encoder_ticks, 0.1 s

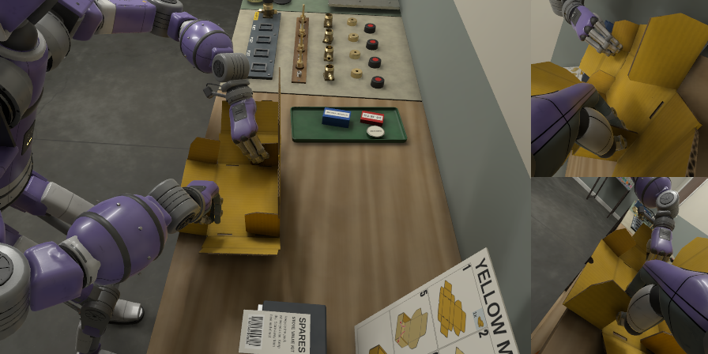R joints 117 61 -106 120 101 -34 -42, 428 -103 45, 13 10 -99, 6 99 11, 0, tips 8 46 121, 16 55 125, 4 52 126, -12 47 122. L joints 82 57 -66 110 85 -39 -57, 515 114 29, 44 -12 -89, -1 99 -13, 0, tips 12 -41 123, 21 -52 126, 3 -53 124, -13 -54 121. Torso joints 368. Base. Camera 604 -723 813, -5 70 -71, 100 9 1
3376,2748,848,3411,3197,1661,1567,0,8,46,121,16,55,125,4,52,126,-12,47,122,2979,2696,1298,3296,3015,1603,1404,0,12,-41,123,21,-52,126,3,-53,124,-13,-54,121,368,0,0,2048

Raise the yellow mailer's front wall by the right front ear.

3373,2751,840,3432,3175,1667,1588,0,18,61,114,19,38,118,5,44,121,-12,47,122,2973,2689,1292,3281,3018,1602,1394,0,19,-69,110,19,-31,116,4,-46,121,-12,-51,120,367,0,0,2048
